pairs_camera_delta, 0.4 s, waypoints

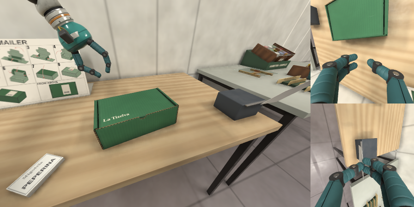R 387 -60 238, -18 39 90, -24 -91 34, 0, tips 0 -5 144, 12 8 146, -12 7 146. L -198 -121 385, 42 69 59, -86 50 2, 22, tips 0 20 145, 12 -19 147, -12 -19 146. Base. Head 0 33. Camera 276, 0 -84 -55

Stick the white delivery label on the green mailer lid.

R: position x=-52 y=-14 z=+2 rotation rx=+0.0 ry=-1.0 rz=-0.6 thumb thumb_x=+0 thumb_y=+9 thumb_z=-4 index index_x=+0 index_y=-9 index_z=-4 middle middle_x=+0 middle_y=-10 middle_z=-5 | L: position x=-6 y=+0 z=-4 grip=+1 thumb thumb_x=+0 thumb_y=+0 thumb_z=+0 index index_x=+0 index_y=+0 index_z=+0 middle middle_x=+0 middle_y=+0 middle_z=+0 | base forward=+0 left=+0 turn_left=+0.0
